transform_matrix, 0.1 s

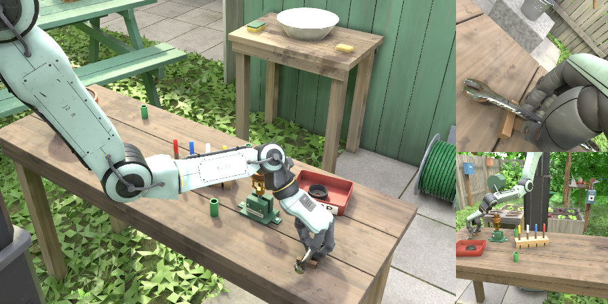R 463 -426 23, -7 -4 -100, -6 -100 4, 4, tips 20 50 146, 31 74 150, 8 72 150, -14 51 71. Camera -406 -671 911, 72 40 -56, 48 -88 -1
matrix: 0.996 -0.063 -0.067 0.463 -0.066 -0.997 -0.040 -0.426 -0.064 0.044 -0.997 0.023; gripper: 0.004; thumb: 0.020 0.050 0.146; index: 0.031 0.074 0.150; middle: 0.008 0.072 0.150; ring: -0.014 0.051 0.071

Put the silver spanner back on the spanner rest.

matrix: 0.995 -0.063 -0.071 0.462 -0.066 -0.997 -0.036 -0.424 -0.069 0.041 -0.997 0.018; gripper: 0.044; thumb: 0.019 0.018 0.148; index: 0.030 0.084 0.149; middle: 0.008 0.085 0.150; ring: -0.014 0.050 0.077
